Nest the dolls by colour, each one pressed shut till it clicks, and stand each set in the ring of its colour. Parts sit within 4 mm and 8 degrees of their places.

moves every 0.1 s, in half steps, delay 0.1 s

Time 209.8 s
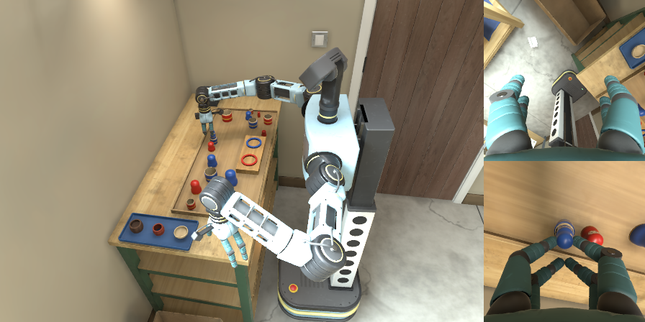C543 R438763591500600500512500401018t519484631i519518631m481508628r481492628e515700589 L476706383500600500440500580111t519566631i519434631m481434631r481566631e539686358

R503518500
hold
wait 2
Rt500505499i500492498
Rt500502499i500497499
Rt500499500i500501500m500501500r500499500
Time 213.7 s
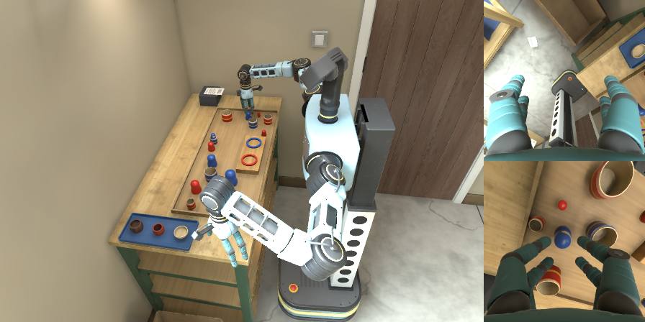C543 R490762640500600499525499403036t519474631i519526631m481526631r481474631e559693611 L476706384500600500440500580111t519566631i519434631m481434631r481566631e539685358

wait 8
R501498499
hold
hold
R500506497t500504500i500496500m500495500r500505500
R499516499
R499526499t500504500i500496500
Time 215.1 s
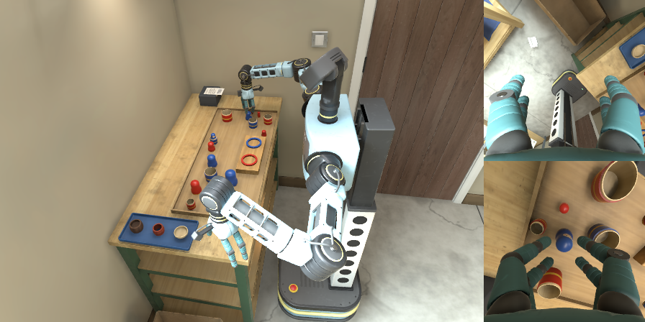C543 R490763641500600499525499403035t519474631i519526631m481525631r481475631e559693611 L476706384500600500440500580111t519566631i519434631m481434631r481566631e539685358

R500532500t500504500i500496500m500495500r500505500
R501534499t500504500i500496500m500496500r500504500
R503532497t500504500i500496500m500496500r500504500
R501524499t500504500i500496500m500496500r500504500
R503514500t500504500i500496500m500496500r500504500
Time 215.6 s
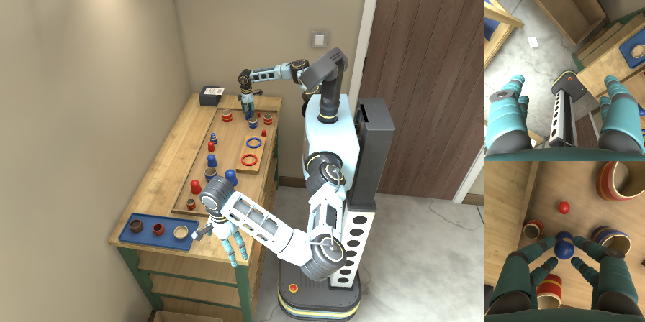C543 R490769641500600499525499403023t519480631i519520631m481518631r481482631e557695611 L476706384500600500440500580111t519566631i519434631m481434631r481566631e539685358

R503506500t500504500i500496500m500496500r500504500
Rt500504500i500496500m500496500r500504500
Rt500504500i500496500m500496500r500504500
R501498499t500504500i500496500m500496500r500504500
Rt500501500i500499500m500499500r500501500
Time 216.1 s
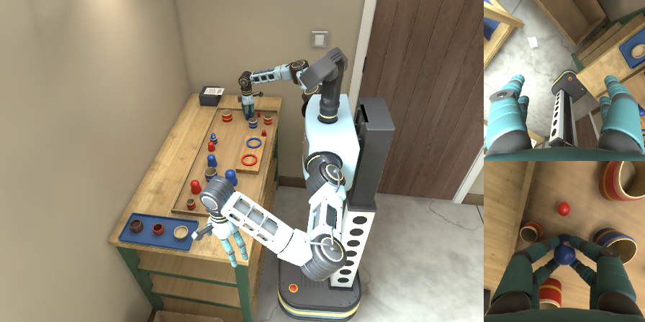C543 R490772641500600499525499403012t519486631i519515631m481513631r481487631e557695611 L476706384500600500440500580111t519566631i519434631m481434631r481566631e539685358

Rt500503499i500494498m500494498r500506498
Rt500506497i500489495m500489495r500510495
Rt500508496i500487494m500487494r500512494
R501494499m500490495r500510495
R501488499t499507497i500489496m500491496r500510496
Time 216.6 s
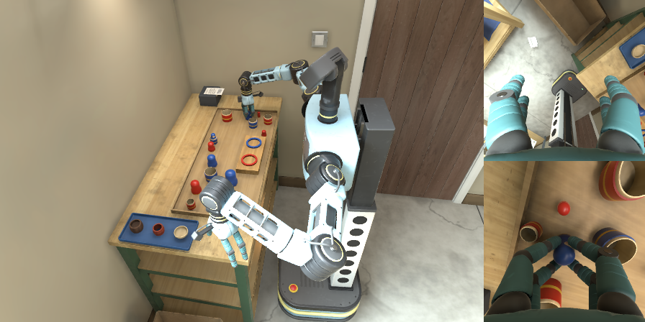C543 R490772641500600499525499403007t519489630i519512630m481509630r481491630e557695611 L476706384500600500440500580111t519566631i519434631m481434631r481566631e539685358

R500472497
R496460493500498500500
R483446480500492500500
R469440463500484500500
R449440441500474500500
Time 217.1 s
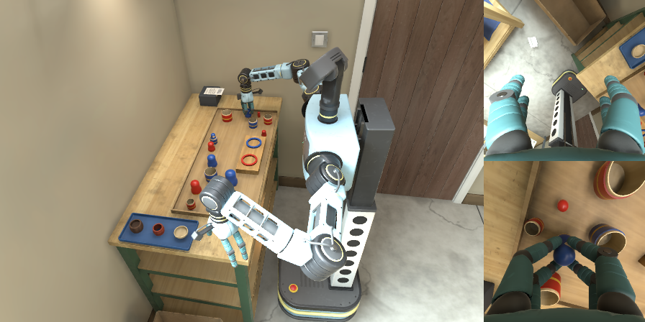C543 R489766639500600499526499403006t519489630i519511630m481509630r481491630e558694611 L476706384500600500440500580111t519566631i519434631m481434631r481566631e539685358

R433448425500468500500
R422458414500464500500e442500492
R418468410500462500500
R415476407500460500500
R415482407500460500500
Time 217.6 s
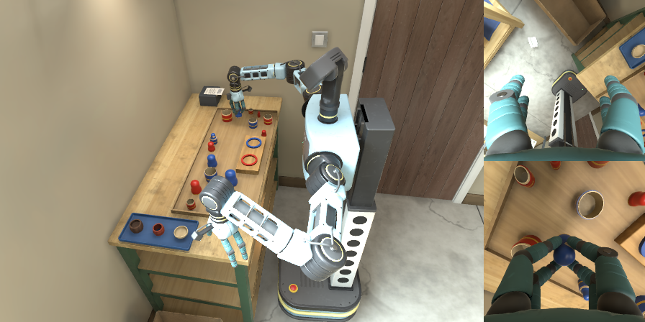C543 R474755624500600500547500412006t519489630i519511630m481509630r481491630e549694610 L476706384500600500440500580111t519566631i519434631m481434631r481566631e539685358

R415486407499460501500
R417488405499460501500
R417490405499460501500
R418492407501460501500
R424496415501464501500
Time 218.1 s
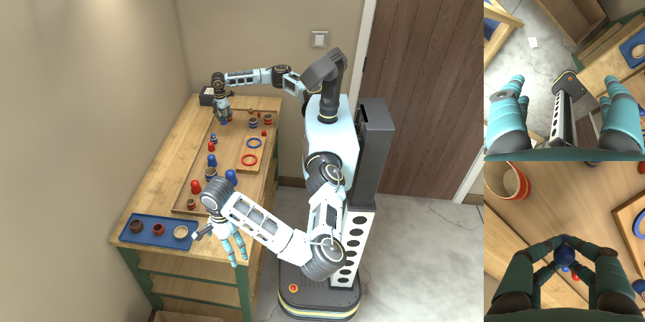C543 R456752604501600499572499430006t519489630i519511630m481509630r481491630e532695603 L476706384500600500440500580111t519566631i519434631m481434631r481566631e539685358

R433500425501468501500
R451504444499476501500
R469508463499484501500
R485508481
R494506491501496501500
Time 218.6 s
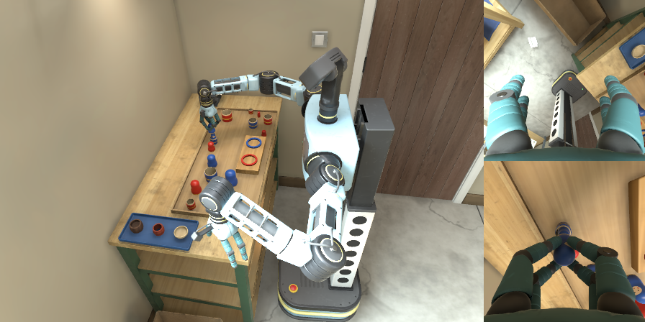C543 R442753590501600500585499447006t519489630i519511630m481509630r481491630e518696593 L476706383500600500440500580111t519566631i519434631m481434631r481566631e539685358

hold
R501500499
hold
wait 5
R504500501i501489495r501509497
hold
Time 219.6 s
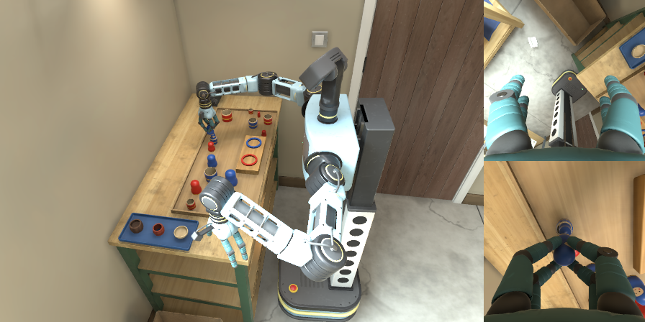C543 R441754588500600500586500449006t519489630i519511630m481509630r481491630e517697592 L476706383500600500440500580111t519566631i519434631m481434631r481566631e539685358

hold
hold
R508502509
R512506516
R514514517
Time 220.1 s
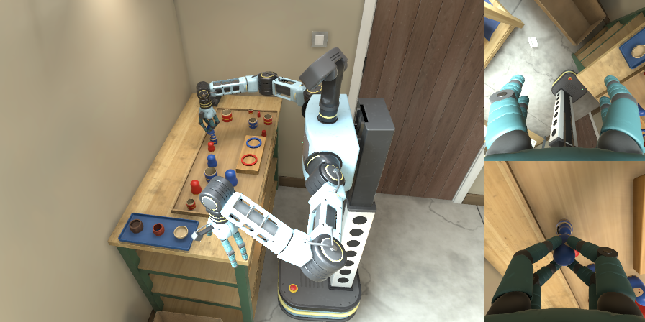C543 R441754588500600500586500449005t519489630i519511630m481509630r481491630e518697593 L476706383500600500440500580111t519566631i519434631m481434631r481566631e539685358

R511520514
R508528509
R504532504
R501534501
R500532500
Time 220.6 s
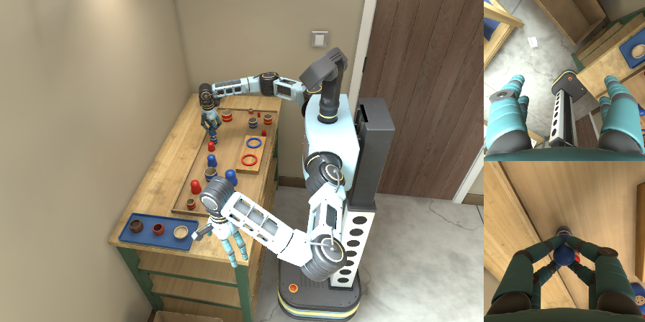C543 R443758591500600500586500449005t519489630i519511630m481509630r481491630e519699594 L476706383500600500440500580111t519566631i519434631m481434631r481566631e539685358

R503528500
R503524500
R503518500
R503516500
R503512500
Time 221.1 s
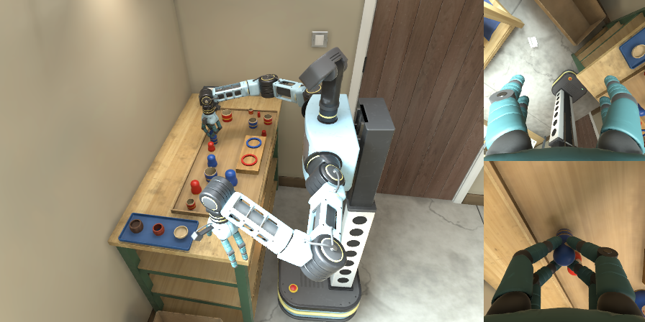C543 R443765591500600500586500449005t519489630i519511630m481509630r481491630e519701593 L476706383500600500440500580111t519566631i519434631m481434631r481566631e539685358

hold
R501510501
Rt499506498i501490496m501492497r501509496
hold
R501508501
R501500501
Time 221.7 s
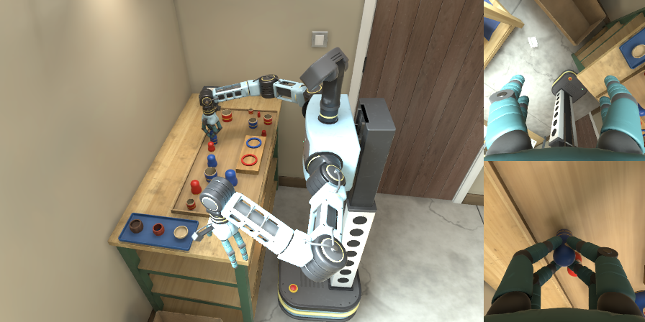C543 R443765591500600500586500449005t519489630i519511629m481509630r481492630e519701593 L476706383500600500440500580111t519566631i519434631m481434631r481566631e539685358

R503488503
R506474503
R513460507
R532448516
R552446528
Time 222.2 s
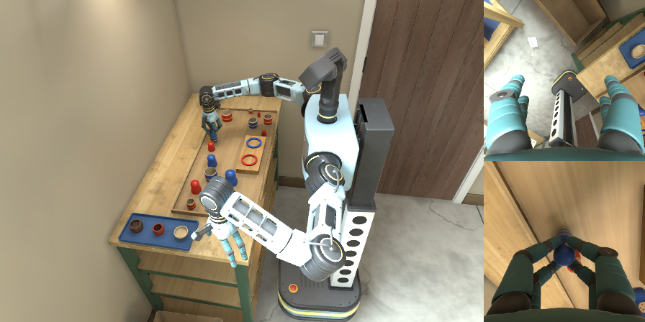C543 R443762591500600500586500449005t519489630i519511630m481509630r481492630e520700594 L475706383501600500440500580111t519566631i519434631m481434631r481566631e539685358

R577452542
R593460552i501489496m501491497r501509496
R602468560i501489496m501491497r501509496
R607474561i501489495m501491496r501509496
R609480561499500499500
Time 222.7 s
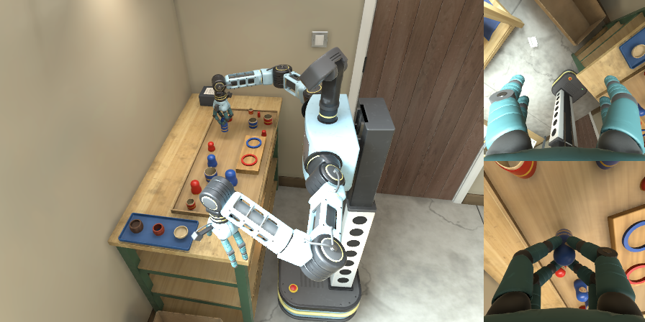C543 R461752601499600500586501449005t519489630i519511630m481509630r481492630e535696605 L476706383500600500440500580111t519566631i519434631m481434631r481566631e539685358

R609484561
R609486561
R608488562i501490496m501492497r501509496
R600492557i501490496m501492497r501509496
R587498549i501490496m501492497r501509496
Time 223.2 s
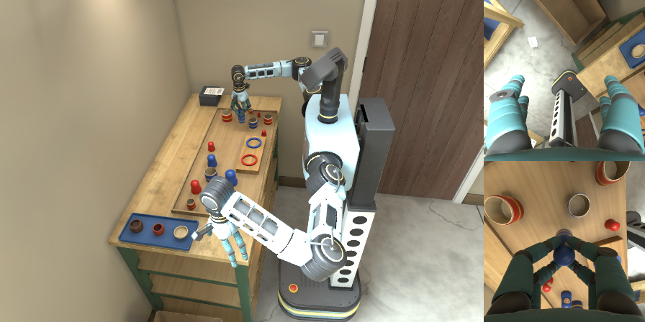C543 R484748615499600500586501449005t519489630i519511630m481509630r481491630e558691611 L476706383500600500440500580111t519566631i519434631m481434631r481566631e539685358

R565504535i501489495m501491496r501509496
R545510523i501489495m501491496r501509496
R524508513i501489495m501491496r501509496
R513504507i501489495m501491496r501509496
Ri501489495m501491496r501509496
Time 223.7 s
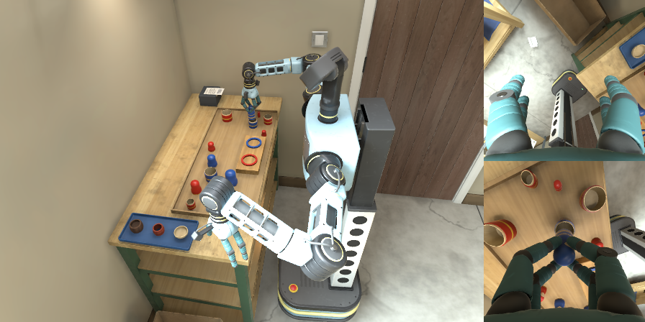C543 R495750621500600500586500449005t519489630i519511630m481509630r481491630e570688611 L476706384500600500440500580111t519566631i519434631m481434631r481566631e539685358

Ri501489495m501491496r501509495
Ri501489495m501491496r501509495
Ri501489495m501491496r501509495
Ri501489495m501492496r501509496
R501500499i501489495m501492496r501509496
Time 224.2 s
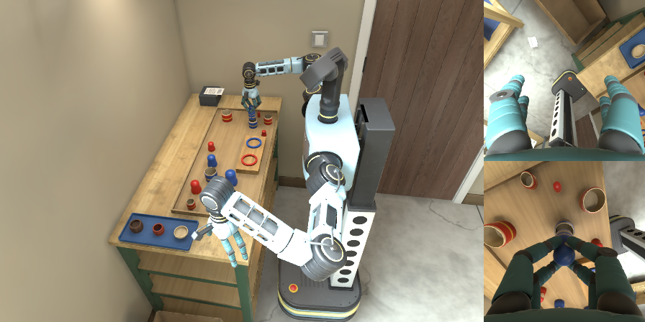C543 R495750621500600500586500449005t519489630i519511630m481509630r481491630e571688611 L476706384500600500440500580111t519566631i519434631m481434631r481566631e539685358

Ri501489495m501492496r501509496
Ri501489496m501492497r501509496
Ri501489495m501492497r501509496
Ri501489495m501492497r501509496
R506502503i501489495m502491496r501509496
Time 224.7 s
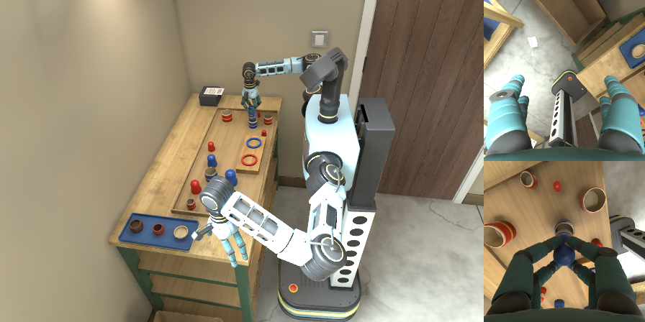C543 R495750621500600500586500449005t519489630i519511630m481509630r481491630e571688611 L476706384500600500440500580111t519566631i519434631m481434631r481566631e539685358

R507508507i501489495m502491496r502509496
R507514507i502489495m502492496r502509496
R506520506i502489495m502492497r502509496
R504528501i502489495m502492497r502509496
R503534500i502489495m502492497r502509496
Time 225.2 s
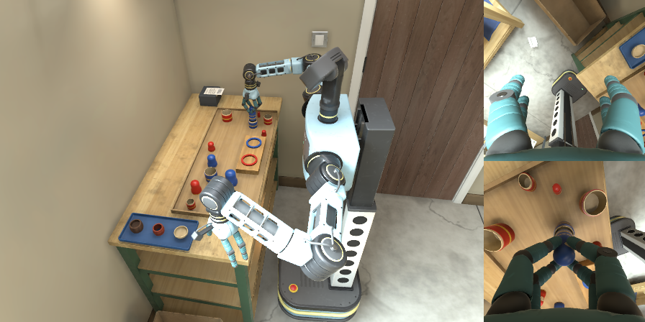C543 R496753622500600500586500449005t519489630i519511630m481509630r481491630e571688611 L476706384500600500440500580111t519566631i519434631m481434631r481566631e539685358

R503538500i502489495m502492496r502509496
R503538500i502489495m502492496r502509496
R503536500i502489495m502492496r502509496
R501532499i502489495m502492497r502509496
R501524499i502489495m502492497r502509496
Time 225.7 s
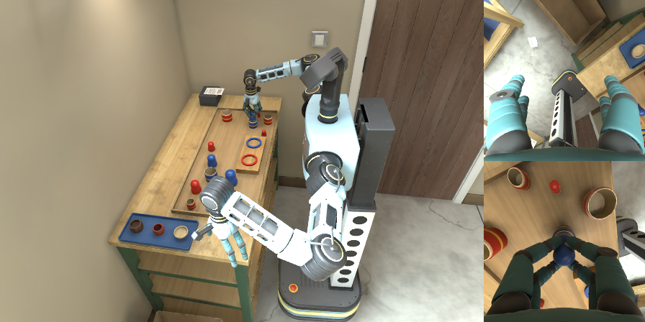C543 R496761623500600500586500449005t519489630i519511630m481509630r481491630e570689611 L476706384500600500440500580111t519566631i519434631m481434631r481566631e539685358

R501518499i502489495m502492497r502509496
Ri502489495m502492497r502509496
Ri502489495m502492497r502509496
Ri502489496m502492497r502509497
Ri502489495m502492496r502509496
Ri502489495m502492497r502509496
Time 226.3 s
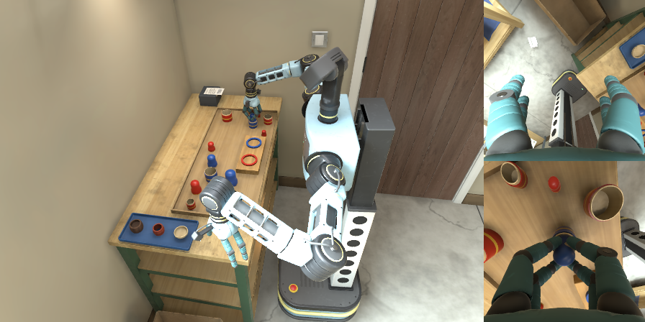C543 R496764622500600500586500449005t519489630i519511630m481509630r481491630e569689611 L476706383500600500440500580111t519566631i519434631m481434631r481566631e539685358

Rt499505498i501492496m501494497r501507497
Rt500502499i500497499m500498499r500502499
Rt500499500i500501500m500501500r500499500
Rt500497500i500503500m500503500r500497500
Rt500495500i500505500m500505500r500495500
Rt499481500i500518500m500520500r500480500
Rt499475500i500525500m500527500r500473500
Rt500483500i500518500m500519500r500480500
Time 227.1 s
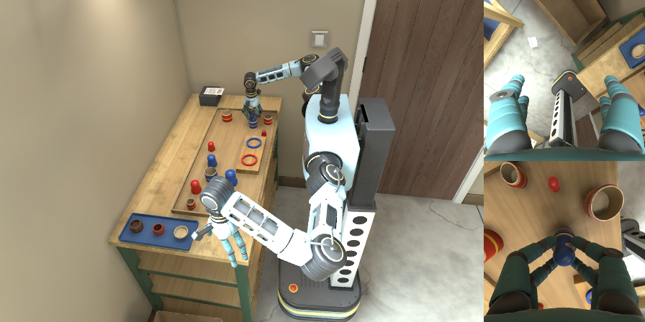C543 R496764623500600500586500449029t519476630i519522630m481520630r481479631e569689611 L476706384500600500440500580111t519566631i519434631m481434631r481566631e539685358

Rt500495500i500507500m500508500r500491500
Rr500499501
Rt500502501i500499501
hold
R501496499m500500501r500501500
R501490499
R501482499
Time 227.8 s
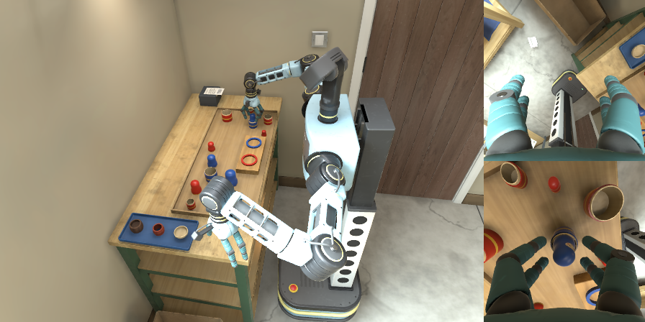C543 R496764622500600500586500449050t519467631i519533631m481533631r481466631e569689611 L476706384500600500440500580111t519566631i519434631m481434631r481566631e539685358

R503470500
R501456499
R496436493
R488420481
R471418456
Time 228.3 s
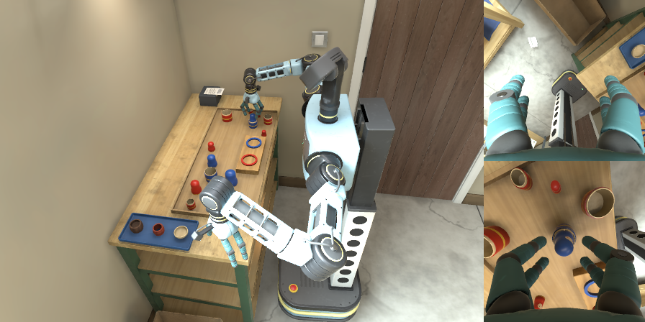C543 R496757622500600500586500449050t519467631i519533631m481533631r481467631e570688611 L476706384500600500440500580111t519566631i519434631m481434631r481566631e539685358

R453428429
R438452407
R429476396
R428498391e417516497
R428510391e411514492
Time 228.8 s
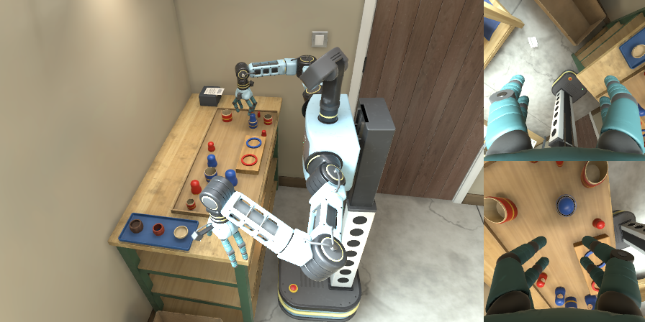C543 R485743608500600500586500449050t519467631i519533631m481533631r481467631e562690611 L476706383500600500440500580111t519566631i519434631m481434631r481566631e539685358

R428516391
R428520391
R428524391
R428526394
R428526394
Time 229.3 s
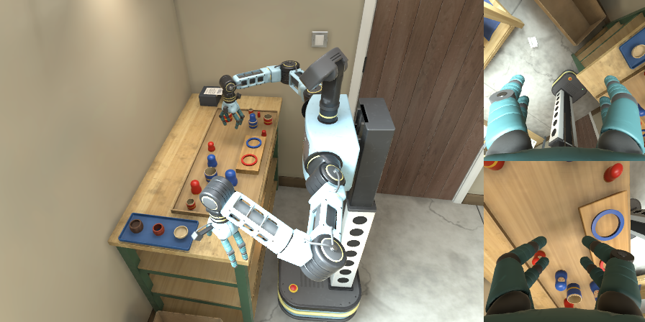C543 R469747584501600500586499449050t519467631i519533631m481533631r481467631e542693607 L476706383500600500440500580111t519566631i519434631m481434631r481566631e539685358

R430526393
R430528393
R431530394
R436530406
R446530419
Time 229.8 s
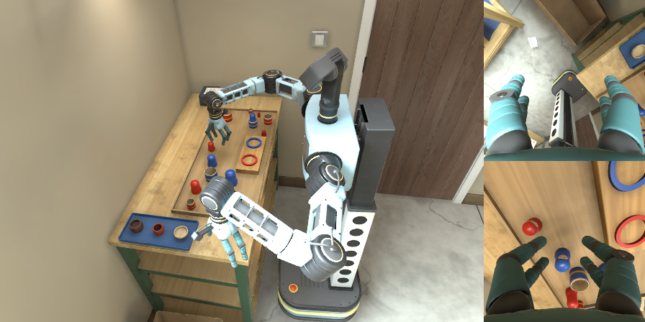C543 R453753561501600500586499449050t519467631i519533631m481533631r481467631e521698595 L476706383500600500440500580111t519566631i519434631m481434631r481566631e539686358

R460528441
R474524461
R488516481
R496508493
hold
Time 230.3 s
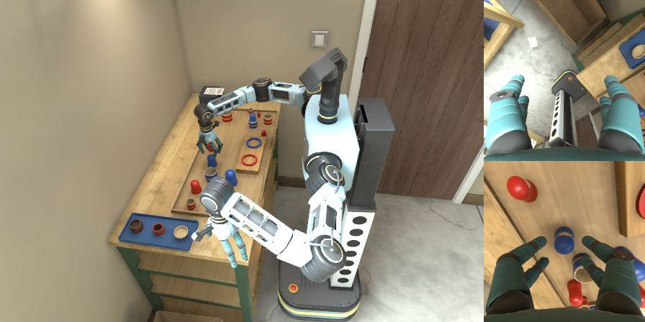C543 R444759548501600500586499449050t519467631i519533631m481533631r481467631e511701585 L476706383500600500440500580111t519566631i519434631m481434631r481566631e539686358

hold
hold
R503500500
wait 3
R501508499t500505500i500495500m500495500r500505500
R500520497
R500532497t500505500i500495500m500495500r500505500
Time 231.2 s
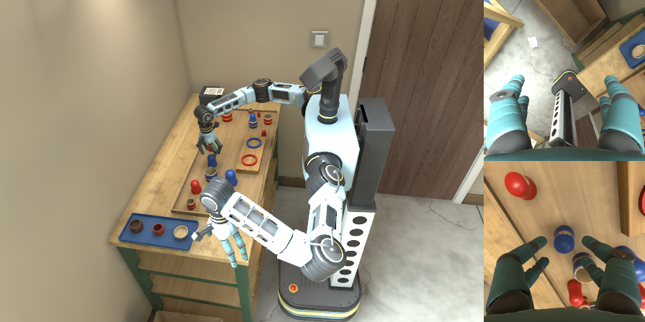C543 R444760547500600500586500449048t519468631i519533631m481533631r481468631e511701585 L476706383500600500440500580111t519566631i519434631m481434631r481566631e539686358

R501536499t500505500i500495500m500494500r500505500
R503536500t500506500i500495500m500494500r500505500
R503534500t500506500i500494500m500494500r500505500
R501526501t500506500i500494500m500494500r500505500
R501516501t500506500i500494500m500494500r500505500
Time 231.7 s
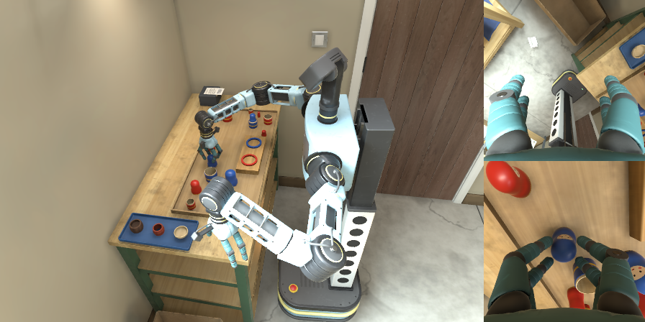C543 R444767547500600500586500449032t519477631i519525631m481524631r481475631e511704583 L476706383500600500440500580111t519566631i519434631m481434631r481566631e539686358

R501508501t500506500i500494500m500494500r500505500
Rt500506500i500494500m500494500r500505500
Rt500500499i500499500m500500499r500505500
Rt500503499i500498499m500497499r500502499
Rt500509497i500489496m500487496r500510497
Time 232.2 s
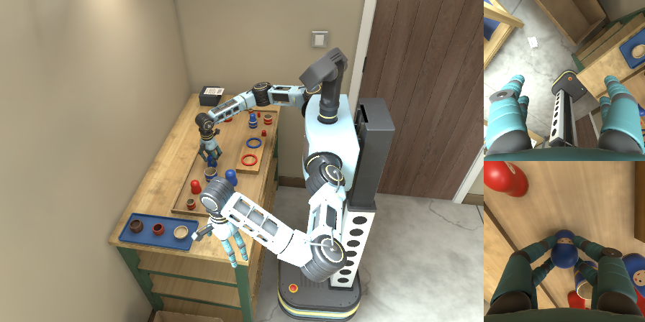C543 R444769547500600500586500449021t519482632i519519632m481519632r481481632e511705583 L476706383500600500440500580111t519566631i519434631m481434631r481566631e539686358

Rt500515495i500479492m500478492r500518493
Rt500517493i500474488m500473488r500524489
hold
R503494503
R503488503i500477489
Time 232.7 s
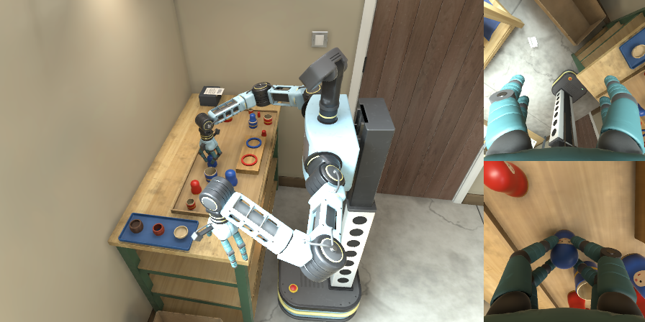C543 R444769547500600500586500449015t520485631i519517631m481517631r481483631e511705583 L476706383500600500440500580111t519566631i519434631m481434631r481566631e539686358

R504472504
R508458509
R518442524e515470527
R532434544
R548436570
